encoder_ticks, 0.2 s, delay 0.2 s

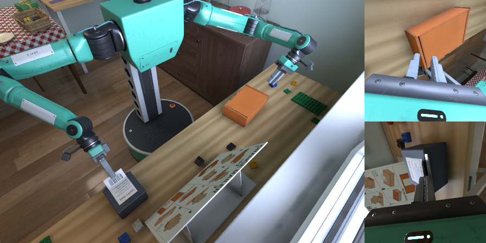R joints 88 101 -110 127 -143 32 -37, 491 -492 101, 76 2 -65, -65 -2 -76, 0. L joints 54 56 -43 84 105 -100 7, 584 366 136, -18 -56 -81, -26 -77 58, 24. Torso joints 530. Base. Camera 921 -490 804, -50 40 -77, 64 77 -2
3046,3195,796,3495,418,2417,1626,0,2658,2687,1557,3009,3243,912,2123,24,530,0,0,2048

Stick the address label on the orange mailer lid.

3083,3193,913,3525,605,2534,1507,0,2659,2687,1557,3008,3243,911,2123,24,530,0,0,2048
